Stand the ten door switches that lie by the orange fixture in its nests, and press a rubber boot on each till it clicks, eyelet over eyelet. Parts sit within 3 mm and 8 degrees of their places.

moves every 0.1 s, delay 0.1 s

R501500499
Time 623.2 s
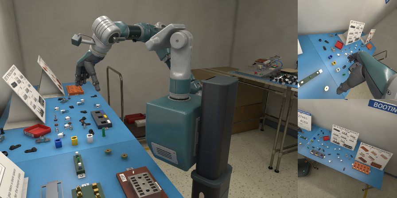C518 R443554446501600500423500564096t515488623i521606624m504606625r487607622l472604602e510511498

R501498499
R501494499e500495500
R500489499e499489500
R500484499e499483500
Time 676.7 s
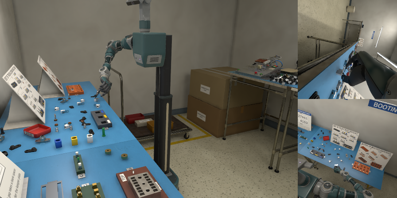C518 R415614621452557433581500442017t515525624i515569626m506544574r490541565l479539559e424541734

R497495497509485495500e479482486
R495496495512479494500e473485478
R494495494516473493500e465484466
R493495494519469495500
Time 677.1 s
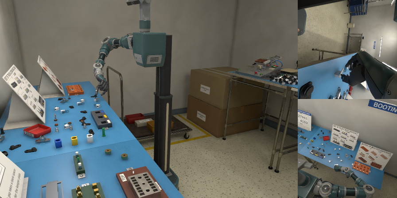C518 R414612620474570433593500464017t515525624i515569626m506543574r490540566l479539560e415534728

R494494493520468497500
R495494492520469499500
R496494491520469501500
R497495490519468503500
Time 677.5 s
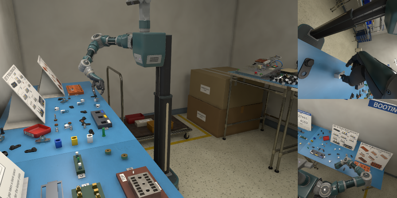C518 R412611619503587451600501509017t515525624i515569626m506543574r490540566l479539560e400527708

R497496490519468505500e479482433
R498497491518468507500
R499497491517469509500
R500497492514471510500
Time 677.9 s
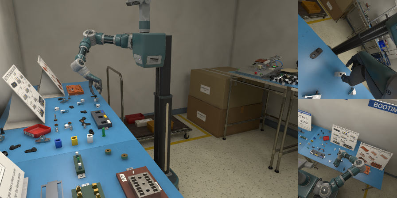C518 R410610616512597480585500553017t515525624i515569626m506543574r490540566l479539560e391520681

R500498494512475510500
R500499496509481509500
R501500497506486507500
R501503498503492504500
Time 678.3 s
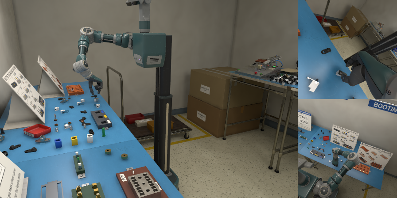C518 R409609614502600498563500578017t515525624i515569626m506543574r490540566l479539560e391516661

R502506499
R501506499
R501503499500500500500
R502501499
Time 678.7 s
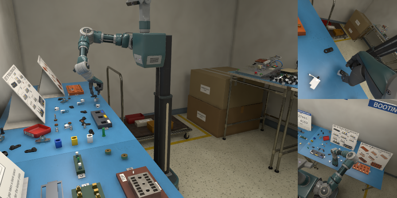C518 R409611614500600500559500581017t515525624i515569626m506543574r490540566l479539560e391516657

hold
hold
R501500500
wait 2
R500508499
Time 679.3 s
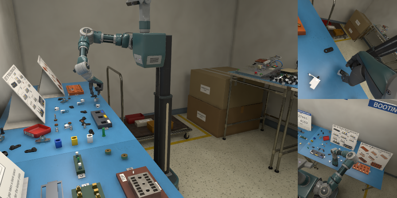C518 R409612614500600500559500581017t515525624i515569626m506543574r490540566l479539560e391516656

R500516498500499500500
R500517498e498519499
R501511499e498517503
R502505500
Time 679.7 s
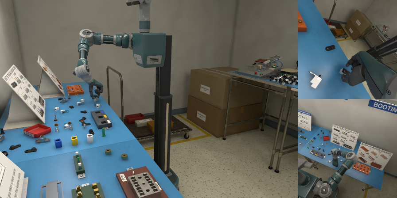C518 R409617614500600500558500581017t515525624i515569626m506543574r490540566l479539560e391521655

hold
hold
hold
Rt500503500i500496500
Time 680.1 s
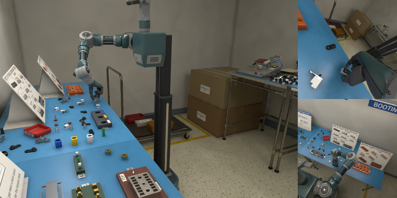C518 R409618614500600500558500581017t515525624i515569626m506543574r490540566l479539560e390523656

Rt500505500i500494500
Rt500505500i500494500
Rt500505500i500494500
Rt499504500i500494500
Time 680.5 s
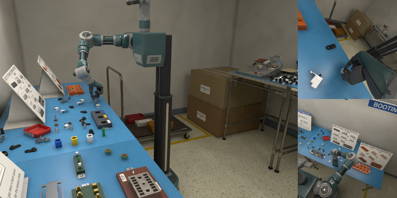C518 R409618614500600500558500581009t515529624i516563626m506543574r490540566l479539560e390523656

Rt500504500i501494500
Ri501497500
Rt501505498i501493497r500500499l500500499
Rt501511496i502488495m500500497r500500497l500500497
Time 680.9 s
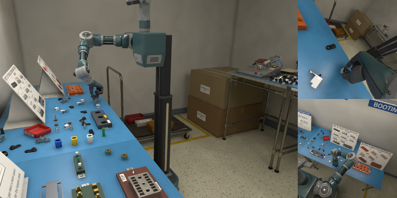C518 R409618614500600500558500581005t515532625i516560626m506543574r490540566l479539560e390523656

Rt501515495i502485494
R501498500i502487495m500500497r500500497l501500497
R501488499m500500497r500500497
R499477501m500500497l501501498
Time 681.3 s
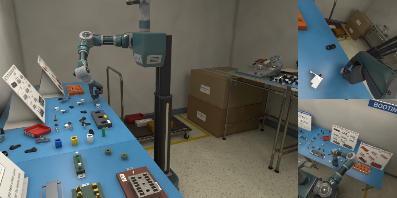C518 R409617614500600500558500581003t515532624i516558625m506543571r490540562l479539556e390523656

R491475512500494501500m500500497r500500497l500500498
R481480525500487501500
R471485536500481500500t502515496m500500497r500501497l500500498
R464487543501477500500
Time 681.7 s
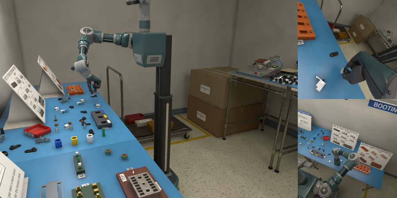C518 R403608621499600499548501588004t515532624i516558625m506543568r490540559l479539554e390516662

R461489546501475500500e503492541
R462491546501475501500m500501497r500501498l500501498e505497545
R462495547501475501500
R461497547501474501500e510503548
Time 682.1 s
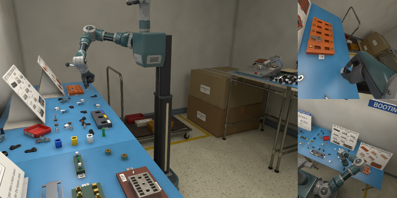C518 R386604640500600499515501599004t515533624i516559625m507544564r490541557l478540552e391512679

R460500547501474501500t502514495m500501499r499502499l500501499e513508551
R461503547501475501500e516516552
R465505542501477501500e517518546
R470507536501481501500e517519539
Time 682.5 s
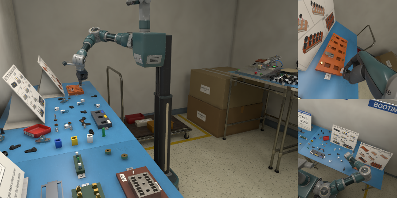C518 R369605660500600500478500598004t515533624i516559625m507545563r490543556l478542551e397515700

R478508526500485501500e514517528
R485508518500490501500e510512519
R493509509500495501500e504505507
R498509502500498501500e500504500
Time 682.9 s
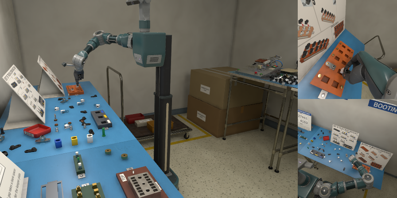C518 R360608670500600500460500592004t515533624i516559625m507545563r490543556l478542551e402521713

R501506499
R501502500
R501501500
hold
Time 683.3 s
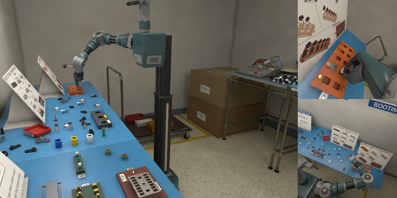C518 R360610670500600500459500591004t515533624i516559625m507545563r490543556l478542551e402522713

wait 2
R502500500
R503502500501501500500
R504504500502502499500
R503505499
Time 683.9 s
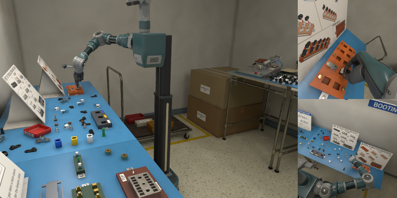C518 R360611670500600500460500592004t515533624i516559625m507545563r490543556l478542551e402523712

R502505499
R501504499500501500500
R500503499
R500502499
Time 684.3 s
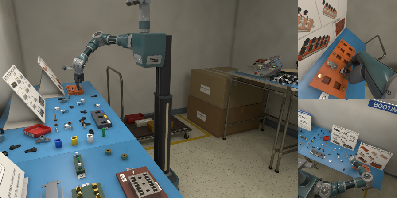C518 R361613670501600501461499592004t515533624i516559625m507545563r490543556l478542551e401524711

R501503500
R502504500
hold
R502501500
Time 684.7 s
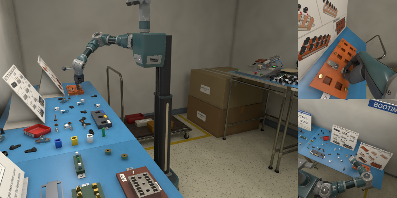C518 R360615670501600501462499592004t515533624i516559625m507545563r490543556l478542551e401524710

hold
hold
hold
Rt503514496
hold
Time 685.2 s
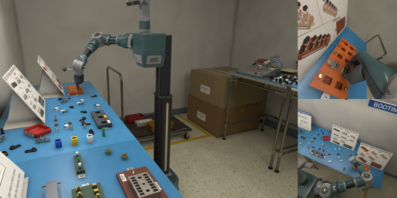C518 R361615670501600501462499592004t515533624i516559625m507545563r490543556l478542551e401525710

hold
hold
Rt501509498i501492498
Rt500501500i500499500
Rt500499500i500501500
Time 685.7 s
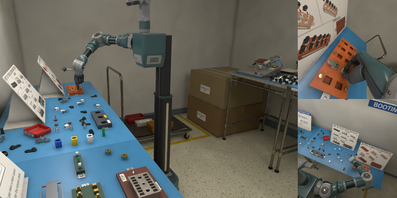C518 R361615670501600501462499592005t516533624i516559625m507545563r490543556l478542551e401525710

Rt500499500i500501500
Rt500498499i500502499
Rt500498500i499502500
Rt500493500i499508500m500499503r500499502l501499502
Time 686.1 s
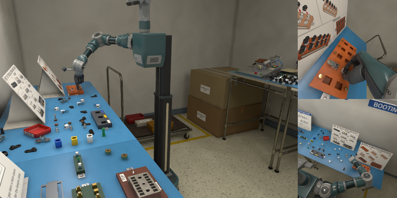C518 R361615671501600501462499592008t516530624i516561625m507545563r490543556l478542551e401525710

Rt500493500i500509500r500499504l500499503
Ri500507500m500499507r501497505l501498506
Ri500504500m500499504r500499506l500499504
Rm500500506l500500502
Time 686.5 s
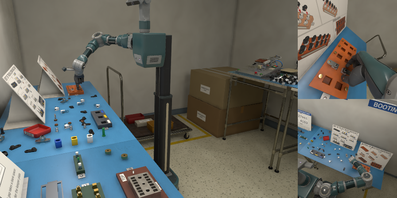C518 R361615671501600501462499592018t516523624i515569625m507544567r490541559l478540554e401525710

Rm500500505r500500504l500500502
R501495500r500500502
R501485500499500500500r500500502
R504477494499503501500l501500502
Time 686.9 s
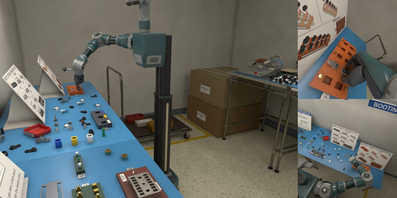C518 R361615671501600501462499592020t515523624i515571625m507544573r490540565l478540558e401524710

R510478478499512503500
R515484459499522505500
R519489445499529507500
R521491438499533508500e478506446
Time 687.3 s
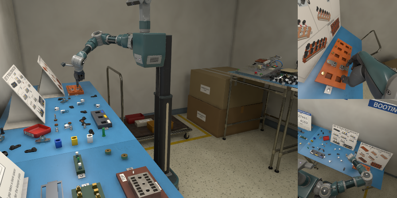C518 R364607662497600500477500597020t515523624i515571625m507544574r490540566l479540559e398522705

R523494436500535508500e481503439
R523497436501536508500e485499432
R523500435502536508500e491501431
R522503434503536508500e497504430
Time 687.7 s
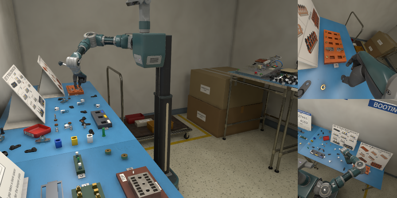C518 R372605636485599505526499596020t515523624i515571625m507544574r490540566l479540559e390524680

R522507435504536507500e502512431
R520509438505534507500
R518512445505530506500
R514512455504525504500
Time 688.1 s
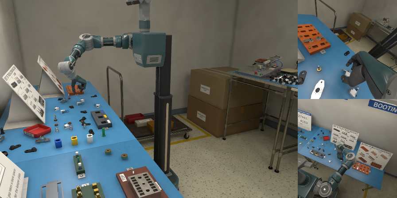C518 R381607609481596520570499571020t515523624i515571625m507544574r490540566l479540559e391528651

R510511468502518503500
R507510480501511502500
R504509491501505501500
R501508498
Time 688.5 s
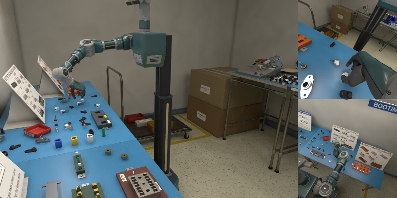C518 R386611595484594530587500549020t515523624i515571625m507544574r490540566l479540559e396536636

R500505501
R500502500
hold
hold
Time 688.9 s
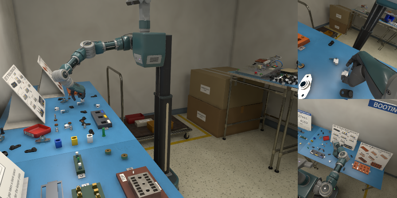C518 R385614595484594530588500548020t515523624i515571625m507544574r490540566l479540559e397538634

hold
R502508499
R502517498499499501500
R503517498
R502510499
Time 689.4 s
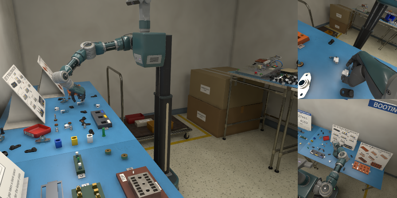C518 R385617594483594530588500548020t515523624i515571625m507544574r490540566l479540559e398540633

R501504499500500500500
hold
R502500500
hold
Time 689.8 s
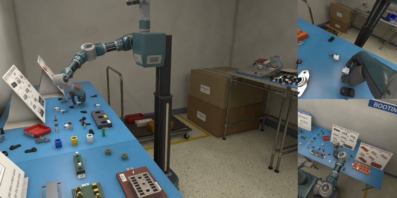C518 R386620594483594529587500549020t515523624i515571625m507544574r490540566l479540559e399541632

Rt500502500i500498500
Rt500504500i500495500
hold
Rt500504500i500495500
Rt499503500i500495500
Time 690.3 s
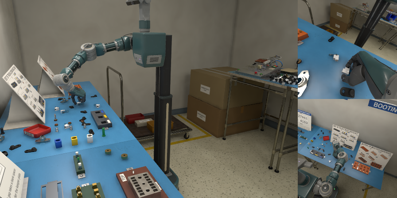C518 R386620594483594529587500549015t516526624i515567625m507544574r490540566l479540559e399541633

Rt499503500i500495500
Rt499503500i500495500
Rt500504500i500495500
Rt501504499i501495498
